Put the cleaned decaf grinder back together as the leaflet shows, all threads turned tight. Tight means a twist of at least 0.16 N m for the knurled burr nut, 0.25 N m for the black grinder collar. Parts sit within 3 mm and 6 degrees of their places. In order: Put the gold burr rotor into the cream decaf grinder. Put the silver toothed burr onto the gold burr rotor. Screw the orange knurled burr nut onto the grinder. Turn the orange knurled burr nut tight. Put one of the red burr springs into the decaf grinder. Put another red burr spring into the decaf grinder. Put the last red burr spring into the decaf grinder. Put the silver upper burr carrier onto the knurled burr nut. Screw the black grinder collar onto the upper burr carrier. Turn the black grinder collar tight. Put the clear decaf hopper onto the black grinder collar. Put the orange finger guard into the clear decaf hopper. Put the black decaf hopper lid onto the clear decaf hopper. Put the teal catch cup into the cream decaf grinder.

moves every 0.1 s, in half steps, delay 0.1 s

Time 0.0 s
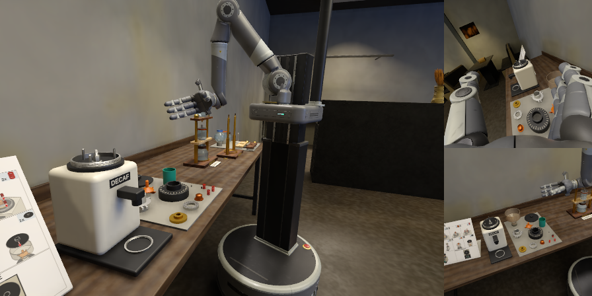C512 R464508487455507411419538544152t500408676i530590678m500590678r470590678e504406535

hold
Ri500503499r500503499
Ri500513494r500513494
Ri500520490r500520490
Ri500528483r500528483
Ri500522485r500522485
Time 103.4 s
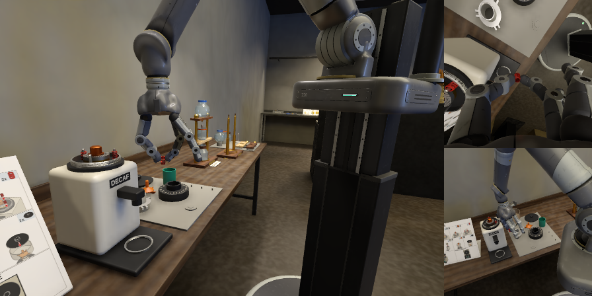C512 R457541401505600501599495516008t500483675i530595677m500514678r470595676e515394400

R434456428e500518450
R430458430e493524459
R423464437500502502500e482532470
R414468445e472542480
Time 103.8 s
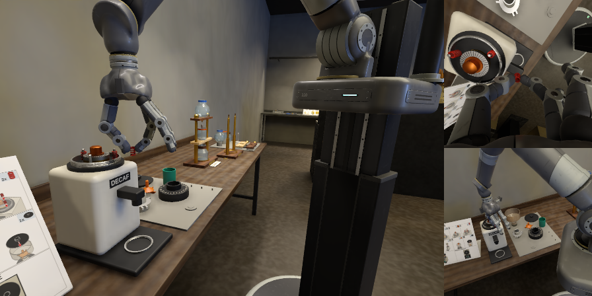C512 R442531385505600501599495515008t500483675i530595677m500514678r470595676e515398390

R413480459
R421496479
R444504497
R474504504
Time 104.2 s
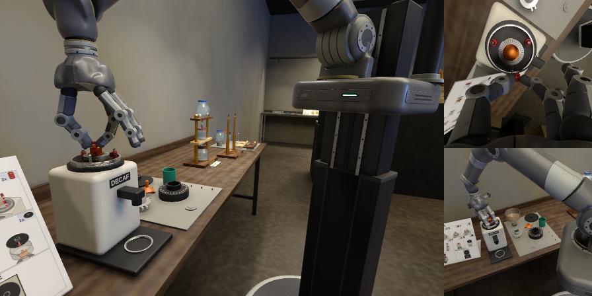C512 R425528377505600501599495515008t500483675i530595677m500514678r470595676e508409387

hold
hold
hold
hold
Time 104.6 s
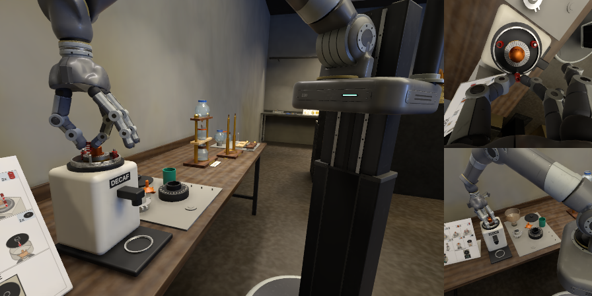C512 R423528378504600501599496515008t500483675i530595677m500514678r470595676e506411387

hold
hold
R500508500500500498500
R500518500502500496500
R498526500
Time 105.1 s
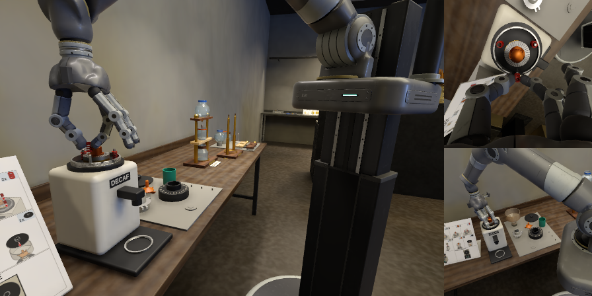C512 R423529378505600501599495515008t500483675i530595677m500514678r470595676e506412387

R498526500
R502522502
R502516502
R500508500
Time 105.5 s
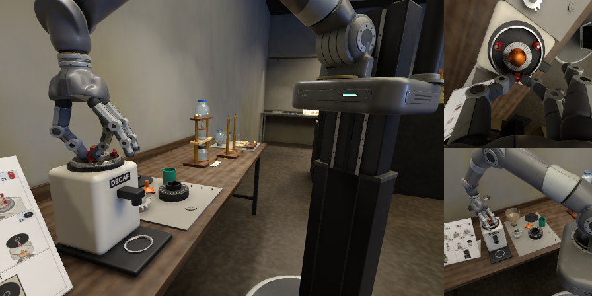C512 R423534378506600502599494515008t500483675i530595677m500514678r470595676e504415386

hold
hold
hold
Rt500506498m500491497
Rt500499500m500499500
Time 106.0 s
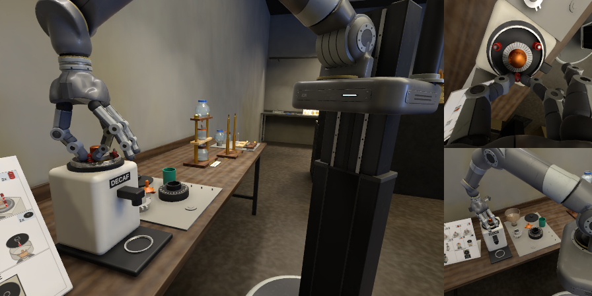C512 R423535378506600502599494515008t500483675i530595677m500514678r470595676e503416386

Rt500498500m500501500
Rt500497500m500502500
Rt500497500m500503500
Rt500497500m500503500
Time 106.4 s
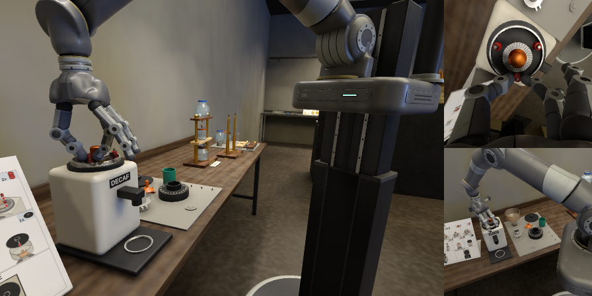C512 R423535378506600502599494515012t500480676i530595677m500516678r470595676e503416386

Rt500498500i500507497m500504500r500507497
Ri500509496r500508496
hold
Ri500503498
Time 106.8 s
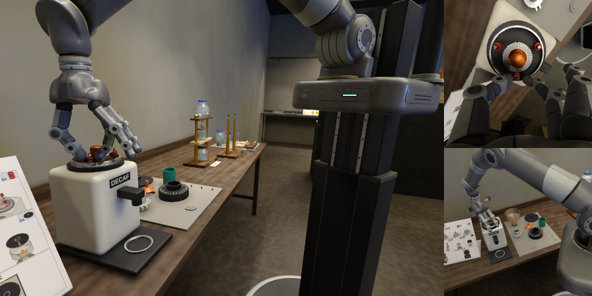C512 R423535378506600502599494515018t500478676i530600674m500519678r470600674e503416386

R500484500500498500500
R502454502498492504500
R506438525497478510500i500511493r500511493
R515444559498460518500t500499500i500516489r500514491
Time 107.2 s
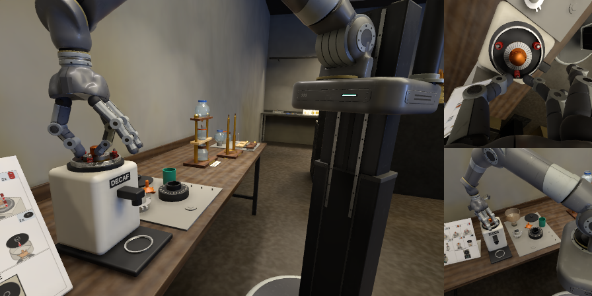C512 R423531378505600501598495517019t500478676i530603673m500520678r470603672e505413387

R521468586500448524500i500516489m500501500r500514490
R522494598502444524500i500512491r500511492e536432575
R522518600504446524500i500507494r500508494
R520534598506446527500i500504496r500506496
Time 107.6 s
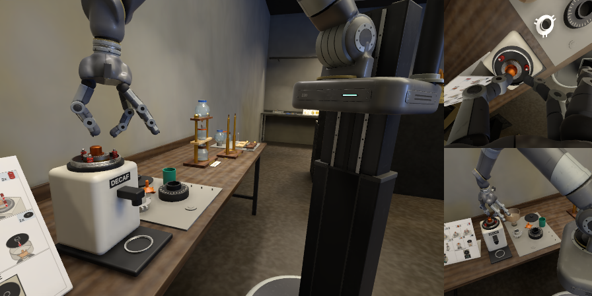C512 R426523395488599500585510551020t500477676i530620661m500521678r470618662e514396399

R520548592508446527500i500503498
R521556588512446527500r500501499
R517566582516448527500
R516576574518450528500r500502498
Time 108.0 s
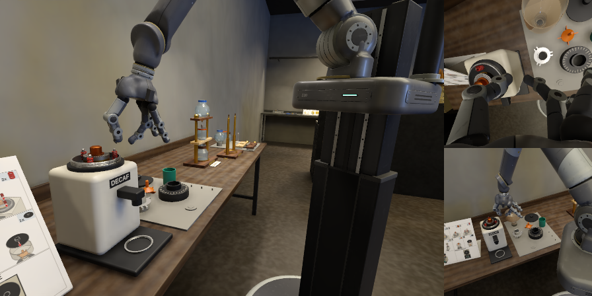C512 R430533415469595497553520582021t500477676i530625657m500521678r470623658e515392418

R515584565520450528500
R513590555522452530500
R510598543524452530500
R509604533526454530500
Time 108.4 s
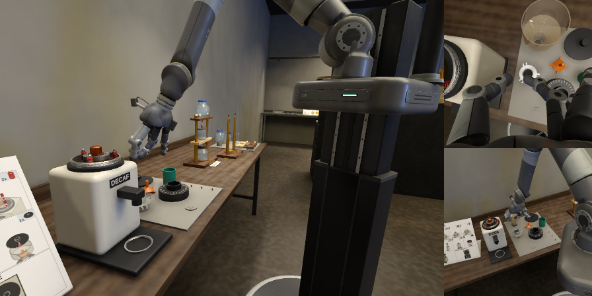C512 R433551430451587495514513598021t500477676i530625657m500521678r470622659e509401437

R506600523522464524500
R505592512513480513500
R501566506505494506500r500503497
R502532502
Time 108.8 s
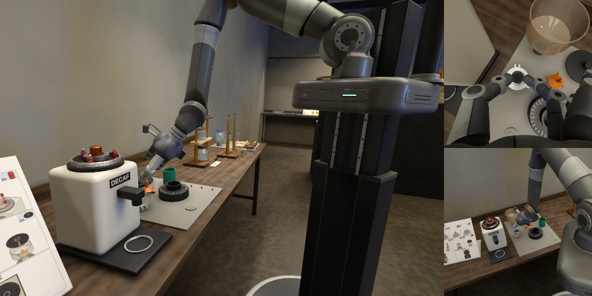C512 R434572435439579493485498599021t500477676i530625657m500521678r470622659e499421444

hold
hold
R500500500r500504496
Rt500491500m500508500
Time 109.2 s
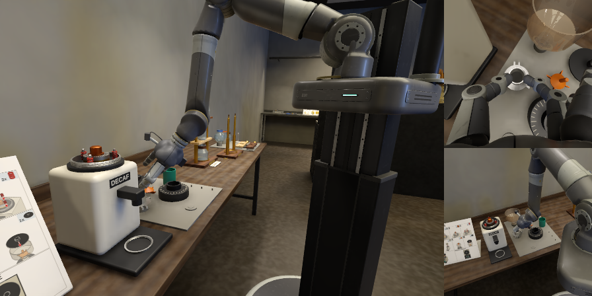C512 R435576435438578493486497599021t500477676i530625657m500521678r470622659e497425444

Rt500483500m500517500
Rt500482500m500518500
Rt500487500
hold
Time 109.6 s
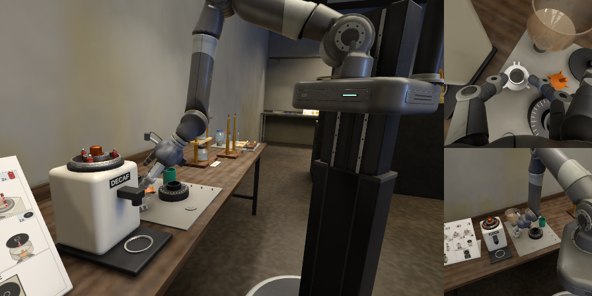C512 R434576435438578493486497599047t500464676i530625657m500535678r470622659e497425444

hold
hold
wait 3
R488516497
R478532496
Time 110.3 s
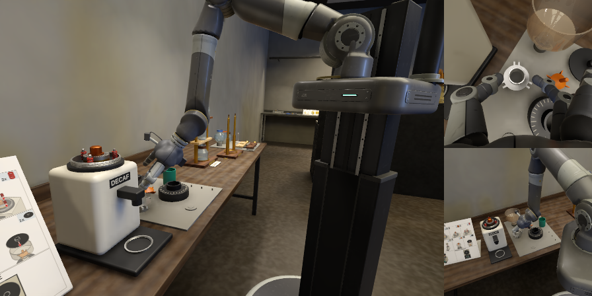C512 R434576435438578493486497599059t500458676i530625657m500540678r470622659e497425444

R482540496
R492538499
R498532500
R500524500
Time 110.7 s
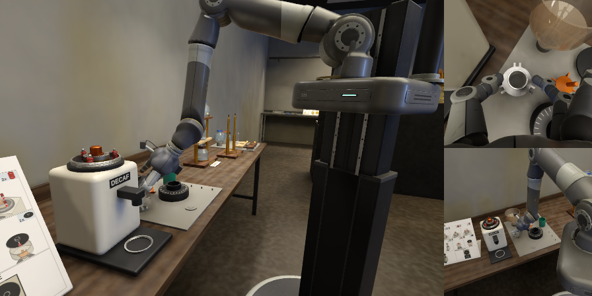C512 R431584435438578493486497599059t500458676i530625657m500540678r470622659e494433444

R500514500
hold
hold
hold
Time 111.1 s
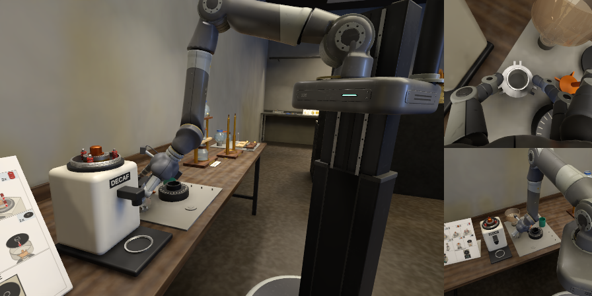C512 R431587435438578493486497599059t500458676i530625657m500540678r470622659e493436444

Rt500508500m500491500r500503498
Rt500512500m500487500
Rt500512500m500488500
Rt500503500m500495499r500500499
Rt500510497i500496503m500482494r500495504
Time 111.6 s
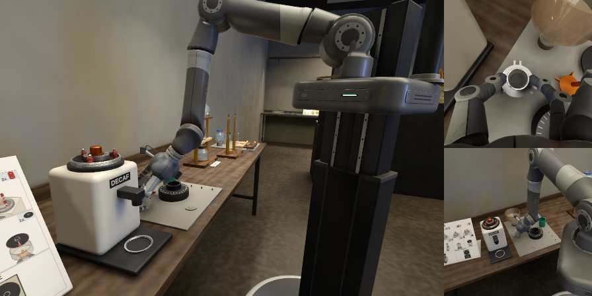C512 R431587435438578493486497599043t500466676i530625657m500532679r470624657e493436444

Rt500519494i500493506m500469488r500493506
Rt500524492i500493506m500464485r500492506
Rt500523492i500492506r500492506
Rt500525491i500492506m500464485r500492506
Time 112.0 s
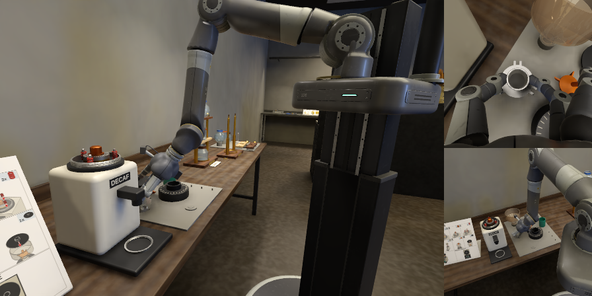C512 R431587435438578493486497599040t500467676i530619662m500530678r470618662e493436444

Rt500524492i500492506r500492505
Ri500492505r500492505
Ri500492505r500492505
Ri500493504r500492505
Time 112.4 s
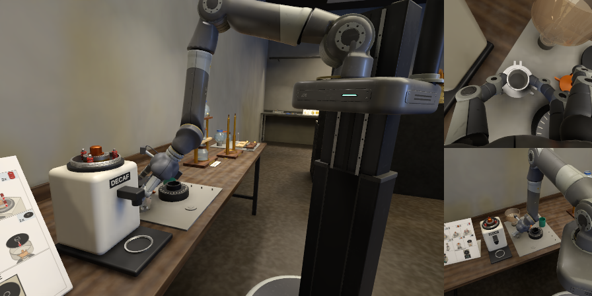C512 R431587435438578493486497599039t500467675i530610669m500530678r470608669e493436444

R500480500500502500500i500492504r500492504
R500446498500506500500r500492504
R500414496500510500500i500494503r500494503
R501396492500514500500i500495502
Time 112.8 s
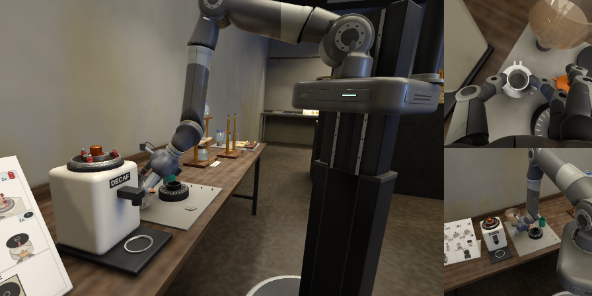C512 R431582435438578495488497599039t500467675i530600674m500530678r470598674e494431443

R499390488500516500500
R497390486500518500500
R496392480500518500500
R496392474500518500500
